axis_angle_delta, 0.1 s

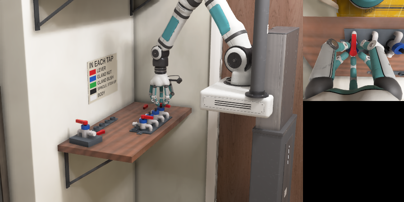R 493 -105 83, -2 -1 -100, 75 66 -2, 33, tips 0 -28 147, 25 -7 147, 13 18 146, -14 19 146, -22 -7 146. Base. Camera -485 1873 666, 45 -86 -25, -89 -46 0

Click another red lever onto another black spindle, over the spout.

position: 0.0 0.0 0.8; gripper: 4.4; thumb: 0.0 -0.3 0.0; index: 0.3 -0.2 0.0; middle: 0.4 0.6 0.0; ring: -0.3 0.4 0.1; little: -0.6 -0.2 0.0
base: 0.0 0.0 0.0
